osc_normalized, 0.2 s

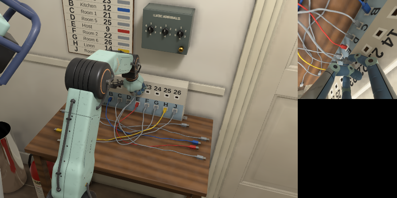R 601 -10 145, 47 -1 -88, 88 0 47, 19, tips 0 26 111, 13 3 143, -13 3 143. Base. Camera -409 -289 843, 80 17 -57, 24 -97 6

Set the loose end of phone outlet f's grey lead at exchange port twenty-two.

[0.038, -0.003, 0.002, 0.000, 0.000, -0.014, 0.95, 0.000, 0.000, 0.000, 0.000, 0.000, 0.000, 0.000, 0.000, 0.000, 0.000, 0.000, 0.000]
